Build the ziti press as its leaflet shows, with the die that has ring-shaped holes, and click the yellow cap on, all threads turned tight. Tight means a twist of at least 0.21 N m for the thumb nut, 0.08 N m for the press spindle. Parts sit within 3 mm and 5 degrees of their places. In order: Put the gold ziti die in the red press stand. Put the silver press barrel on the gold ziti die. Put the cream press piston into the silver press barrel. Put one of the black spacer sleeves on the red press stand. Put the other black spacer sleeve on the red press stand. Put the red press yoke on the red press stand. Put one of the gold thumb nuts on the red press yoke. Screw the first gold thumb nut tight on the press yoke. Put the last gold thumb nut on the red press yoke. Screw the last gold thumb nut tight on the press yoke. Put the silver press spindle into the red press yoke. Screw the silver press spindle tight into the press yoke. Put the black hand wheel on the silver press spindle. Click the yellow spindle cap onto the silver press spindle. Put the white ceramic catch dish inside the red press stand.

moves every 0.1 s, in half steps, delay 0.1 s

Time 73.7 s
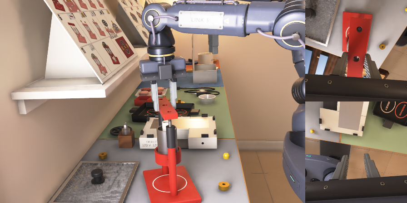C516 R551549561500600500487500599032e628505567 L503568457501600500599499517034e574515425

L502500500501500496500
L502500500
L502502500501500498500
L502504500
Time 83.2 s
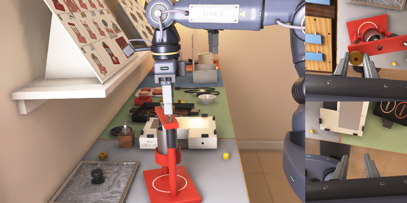C516 R551549561500600500487500599032e628505567 L505565444500600500511500599028e581511423

L502508500
L504508499
L504514499
L504518499
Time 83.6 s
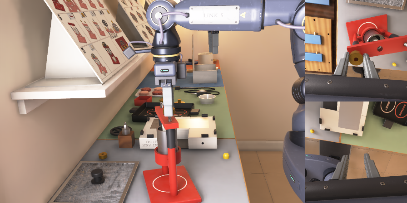C516 R551549561500600500487500599032e628505567 L505566444499600500511500599028e581511422

L502498500
hold
hold
L504498499
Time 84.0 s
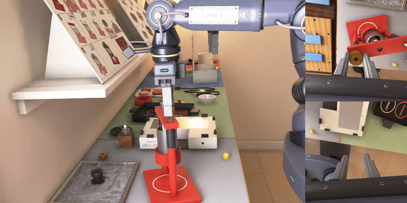C516 R551549561500600500487500599032e628505567 L505566444500600500511500599029e581511423

hold
hold
L504498499
hold
L504500499
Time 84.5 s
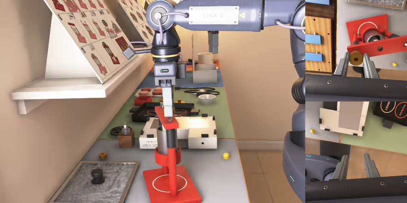C516 R551549561500600500487500599032e628505567 L506566444500600500511500599028e581511422

L504506499
L502508500
L502508500
L502510500
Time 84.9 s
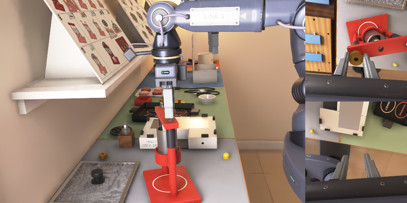C516 R551549561500600500487500599032e628505567 L506567443500600500511500599028e581511422

L502510500
L502508500
hold
hold
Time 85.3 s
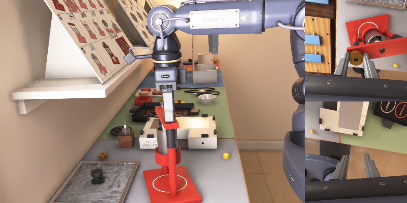C516 R551549561500600500487500599032e628505567 L506569443500600500511500599029e581511422

L502502500500542500500
L502502500498586500500
L504502499498604500500
L504502499500608500500
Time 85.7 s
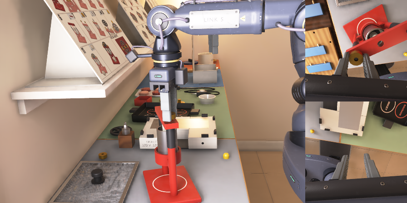C516 R551549561500600500487500599032e628505567 L506569443500600500556500583029e581512420

L504502499500608500500
L504502499500606500500
L504502499500606500500
L504502499500610500500
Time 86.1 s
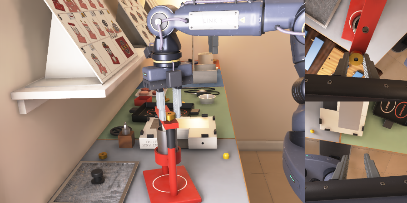C516 R551549561500600500487500599032e628505567 L505569443500600500598500519028e580513418

L504502501500608500500
L504502501500608500500
L504502501500606500500
L506502499500606500500
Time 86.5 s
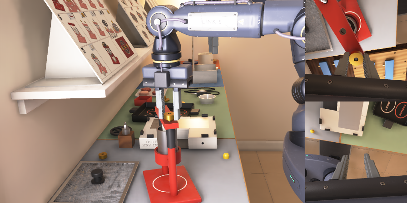C516 R551549561500600500487500599032e628505567 L505569443500600500583500445028e579514415

L506502499500608500500
L506502499500608500500
L506502499500608500500
L506502499498602500500
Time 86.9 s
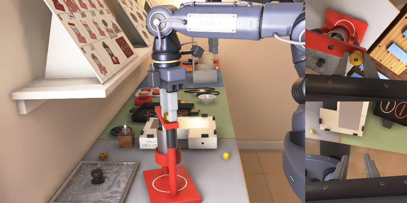C516 R551549561500600500487500599032e628505567 L505569443499600500520500402029e578516413

L506502499498564500500
L506502499500526498500
hold
hold
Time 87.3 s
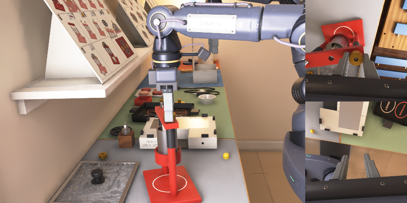C516 R551549561500600500487500599032e628505567 L505569443499600500492500400028e578516412

L502498500500500500500
hold
hold
hold
L502498500500500500511
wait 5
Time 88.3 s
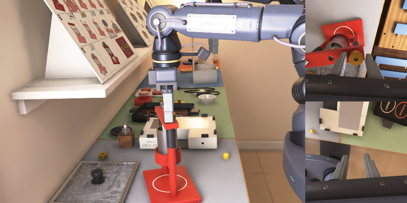C516 R551549561500600500487500599032e628505567 L505569443499600500492500400039e577516412

L504500499500498500500
L504500499500466498500
L506502499500424498500
L506502499500400500500
L504500499500394502500
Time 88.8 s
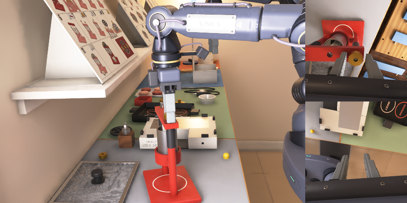C516 R551549561500600500487500599032e628505567 L506570443500600500528500404039e578515413

L502498500500392500500
L502498500500392500500
L502498501500394500500
L502498500500392500500
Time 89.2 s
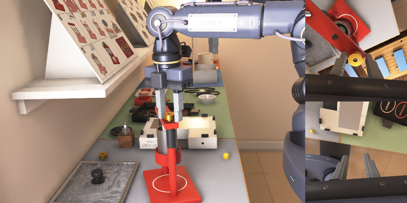C516 R551549561500600500487500599032e628505567 L506570443500600500588500452039e580514416

L502498500500392500500
L502498500500392500500
L504498499500394500500
L502500500500392500500
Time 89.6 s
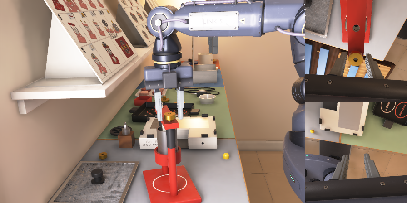C516 R551549561500600500487500599032e628505567 L506570443500600500596500528039e580512419

L502500501500392502500
L502500501500394502500
L504498499500394500500
L502498500500394500500
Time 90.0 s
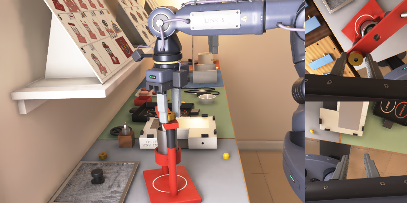C516 R551549561500600500487500599032e628505567 L506570443499600500547500588039e582511422

L502498500500392500500
L502498500500392500500
L502498500500394500500
L502500500500394500500
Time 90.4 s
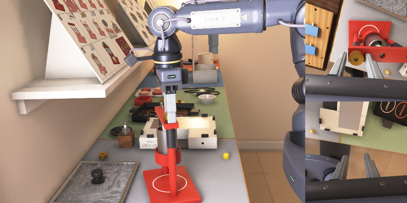C516 R551549561500600500487500599032e628505567 L506570443500600499471501596039e582510425

L502500500500394502500
L502498500500394502500
L502498500502394501500
L502500500502394500500
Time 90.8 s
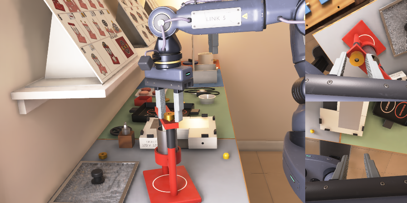C516 R551549561500600500487500599032e628505567 L506570443500600500412500547039e583509428

L504500499500392500500
L502498500500392500500
L502498500500392500500
L502498500500392500500
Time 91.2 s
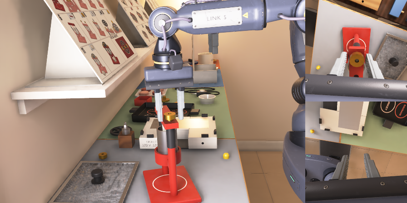C516 R551549561500600500487500599032e628505567 L506570443500600500405500470039e583508431

L502498500500394500500
L502498500500394502500
L502498500500428500500
L504498499500470500500
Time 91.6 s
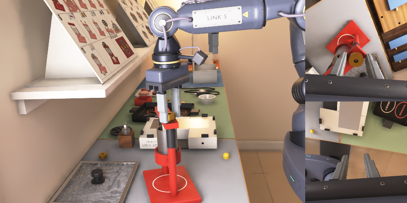C516 R551549561500600500487500599032e628505567 L506570443500600500451500413039e584508435

hold
hold
L502500500500500500485
hold
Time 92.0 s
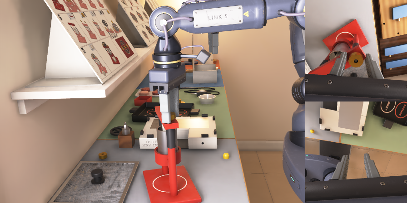C516 R551549561500600500487500599032e628505567 L506570443500600500456500410039e584508435

hold
L502498500
hold
hold
L502498500500504500500
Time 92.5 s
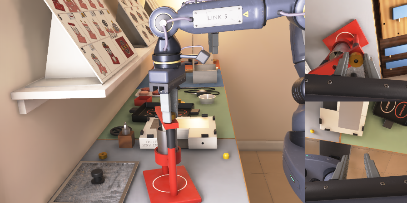C516 R551549561500600500487500599032e628505567 L506570443500600500456500410029e584508435

L502498500500536500500
L502498500500578500500
L502498500500600500500
L502498501500606500500
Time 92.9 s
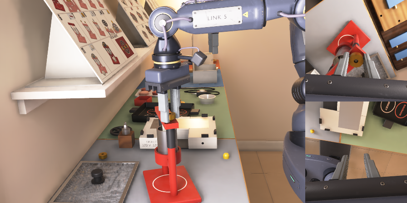C516 R551549561500600500487500599032e628505567 L506570443500600500421500439029e583508432

L502498501500608500500
L504498501500606500500
L504498501500608500500
L504498501500606500500
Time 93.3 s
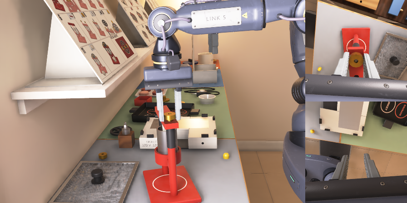C516 R551549561500600500487500599032e628505567 L505570443500600500401500513029e583509429

L507498502500610500500
L507498502500608500500
L507498502500608498500
L508498500500608498500
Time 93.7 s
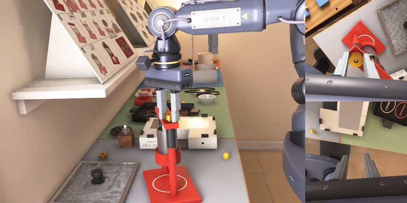C516 R551549561500600500487500599032e628505567 L505570443499600500439500580029e583510426

L508498500500608498500
L508498498500608498500
L506498499500608498500
L506498499500606498500
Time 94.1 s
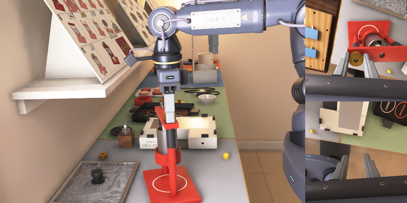C516 R551549561500600500487500599032e628505567 L505570443499600500514500599029e582510423

L506498499500606498500
L506498499498606499500
L506498499498608499500
L506498499498606499500
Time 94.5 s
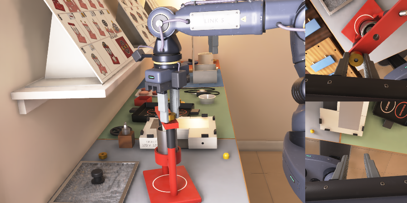C516 R551549561500600500487500599032e628505567 L505570443499600500580500560029e581512420

L506498499500608500500
L506498499500606500500e491510482
L506498499498606500500
L506498499498610500500
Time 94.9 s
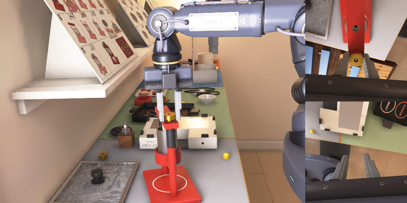C516 R551549561500600500487500599032e628505567 L505570443499600500599501485029e580513417

L506498499498606500500
L506498499500608498500
L506498499500606498500
L506498499500608498500
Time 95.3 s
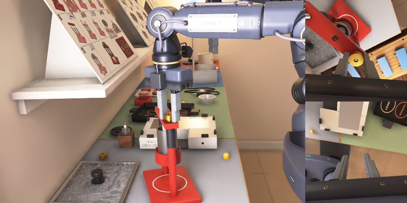C516 R551549561500600500487500599032e628505567 L505570443500600500559501420029e579515414

L506498499500608500500
L506498499498604500500
L506498499498570500500
L506498499500530498500
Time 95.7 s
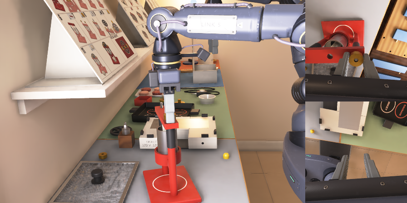C516 R551549561500600500487500599032e628505567 L505570443499600500494500400029e578516412

hold
hold
L502498500500500500500
hold
hold
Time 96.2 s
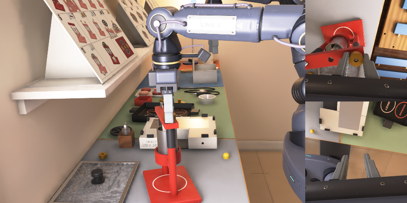C516 R551549561500600500487500599032e628505567 L505570443499600500491500400029e578516412

hold
L502498500500500500511
hold
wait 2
L504500499500498500500
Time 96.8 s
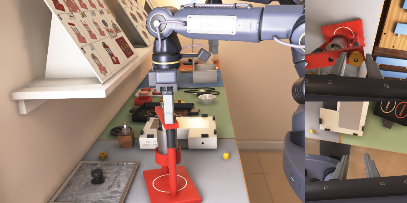C516 R551549561500600500487500599032e628505567 L505570443499600500491500400040e578516412

L504500499500472500500
L506498499500430500500
L504496501500402500500
L504498499500394500500
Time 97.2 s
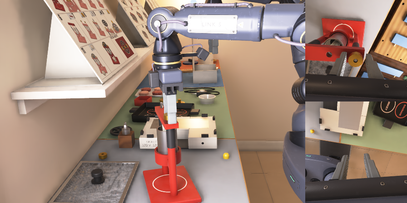C516 R551549561500600500487500599032e628505567 L506570443500600500533500406040e579515413

L502498500500392500500
L502498500500394500500
L502498500500392500500
L502498500500392500500
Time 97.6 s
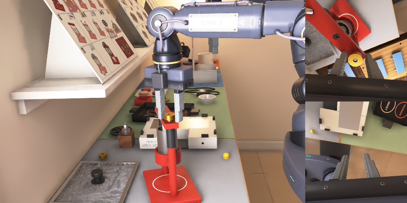C516 R551549561500600500487500599032e628505567 L506570443500600500591500458040e580514416

L502498500500394500500
L504498499500394500500
L504498499500392500500
L502498500500394502500
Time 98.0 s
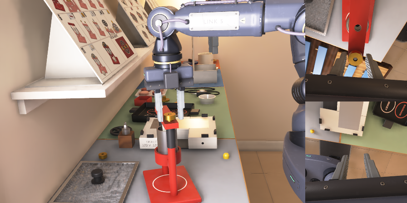C516 R551549561500600500487500599032e628505567 L506570443500600500594500534040e581512419

L502498500500394502500
L502498501500392500500
L502498500500392500500
L502498500500392500500
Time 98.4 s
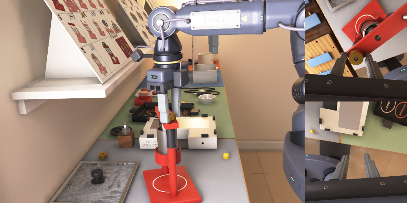C516 R551549561500600500487500599032e628505567 L506570443500600500543500591040e582511422

L504498499500392500500
L504498499500392500500
L502498500500394502500
L502498500500394502500
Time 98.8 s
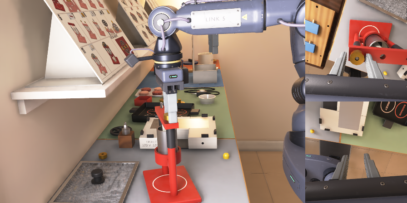C516 R551549561500600500487500599032e628505567 L506570443500600499465500594040e582510425

L502498500502394500500
L502498500502394500500
L502498500500392500500
L502498500500392500500
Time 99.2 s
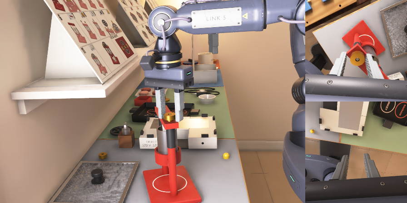C516 R551549561500600500487500599032e628505567 L506570443500600500409500542040e583509428

L502498500500392502500
L502498500500394502500
L502498500500394500500
L502500500500396500500
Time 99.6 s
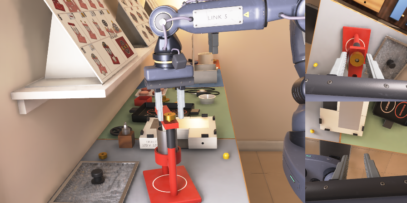C516 R551549561500600500487500599032e628505567 L506569443500600500406500465040e584508431

L502500500500392500500
L504498499500392500500
L502498500500420500500
L502498501500464500500
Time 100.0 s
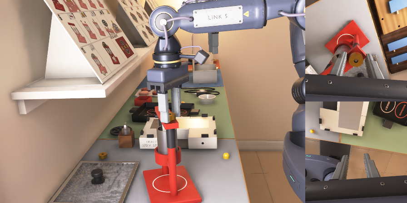C516 R551549561500600500487500599032e628505567 L506569443500600500452500412040e584508434

L502500500
hold
L502498500500500500500
L502498500
L502498500500500500485
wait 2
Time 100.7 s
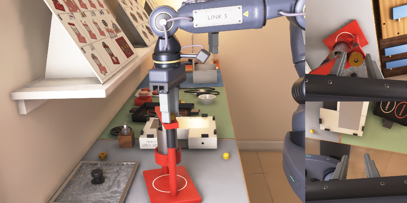C516 R551549561500600500487500599032e628505567 L506569443500600500456500410040e584508435

hold
hold
hold
L504500499500510502500
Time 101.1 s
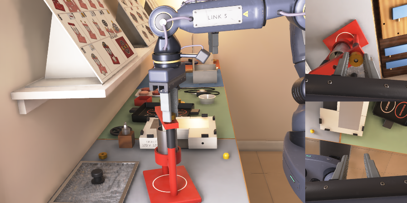C516 R551549561500600500487500599032e628505567 L506569443500600500456500410029e584508435

L504500499500548502500
L504500499500586500500
L504500499500604498500
L504500501500610498500
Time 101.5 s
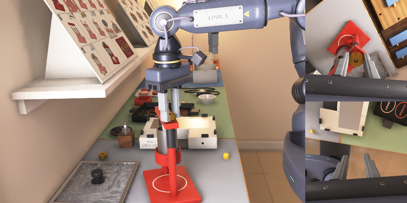C516 R551549561500600500487500599032e628505567 L506570443500600500418500443029e584508432

L504500501500610500500
L504500501500608500500
L506500500500608500500
L507500502500610498500
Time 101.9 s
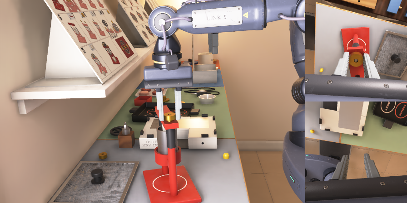C516 R551549561500600500487500599032e628505567 L505570443499600500402499518029e583509429

L507500502500610498500
L509500502500608498500
L509500502500608498500
L510500500500610498500
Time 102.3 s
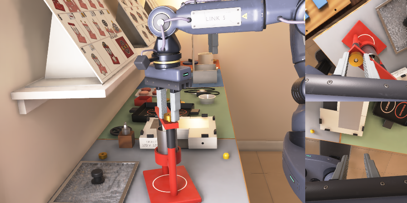C516 R551549561500600500487500599032e628505567 L505570443499600500444499583029e583510426

L508500498500610498500
L508500498500610498500
L508500498498608499500
L508500498498608499500
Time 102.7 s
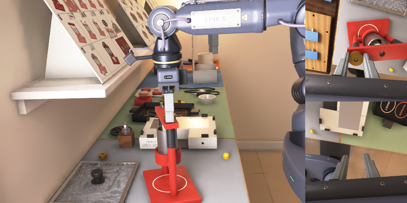C516 R551549561500600500487500599032e628505567 L505570443499600500520500598029e582510423

L508500498498608499500
L508500498498608499500
L508500498498608499500
L507498496498608499500
